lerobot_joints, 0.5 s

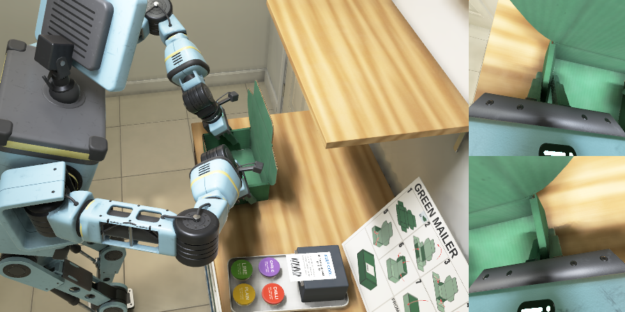R joints 117 28 -107 106 -121 70 -94, 551 -98 21, 47 2 -88, 3 -100 -1, 9. L joints 129 32 -117 114 -119 64 -87, 538 128 48, 50 -1 -86, 1 -100 2, 19. Torso joints 428. Base. Camera 325 -985 1188, 13 67 -73, 98 -18 1
{"right_j1.pos": 116.7, "right_j2.pos": 28.3, "right_j3.pos": -106.5, "right_j4.pos": 106.5, "right_j5.pos": -121.3, "right_j6.pos": 69.9, "right_j7.pos": -94.3, "right_grip.pos": 8, "left_j1.pos": 129.0, "left_j2.pos": 31.6, "left_j3.pos": -117.4, "left_j4.pos": 114.2, "left_j5.pos": -119.1, "left_j6.pos": 64.0, "left_j7.pos": -86.6, "left_grip.pos": 17, "t1.pos": 428.4, "forward.pos": 0.0, "left.pos": 0.0, "turn_left.pos": 0.0}

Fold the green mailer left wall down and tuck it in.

{"right_j1.pos": 116.2, "right_j2.pos": 28.5, "right_j3.pos": -107.3, "right_j4.pos": 107.2, "right_j5.pos": -124.3, "right_j6.pos": 69.7, "right_j7.pos": -92.6, "right_grip.pos": 0, "left_j1.pos": 129.7, "left_j2.pos": 31.5, "left_j3.pos": -117.5, "left_j4.pos": 114.0, "left_j5.pos": -118.4, "left_j6.pos": 64.8, "left_j7.pos": -87.5, "left_grip.pos": 9, "t1.pos": 428.2, "forward.pos": 0.0, "left.pos": 0.0, "turn_left.pos": 0.0}
